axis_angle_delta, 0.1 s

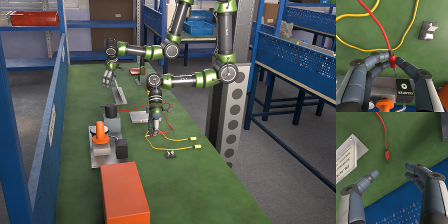R 528 -250 957, 22 8 -97, 49 85 18, 58, tips 0 -38 146, 12 37 147, -12 37 147. L 369 257 880, 6 0 -100, 0 100 0, 9, tips 0 14 145, 12 -14 144, -12 -9 146. Base. Camera 669 1530 1571, -25 -88 -41, -96 26 4

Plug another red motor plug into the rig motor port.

right position: 0.6 -0.1 -5.1; rotation: -0.50 0.86 -0.08 6.1; gripper: 5.8; thumb: 0.0 0.0 0.0; index: 0.0 0.0 0.0; middle: 0.0 0.0 0.0
left position: 0.0 0.0 0.0; gripper: 0.0; thumb: 0.0 -2.0 -0.9; index: 0.0 0.8 -0.3; middle: 0.0 2.7 -1.6
base: 0.0 0.0 0.0
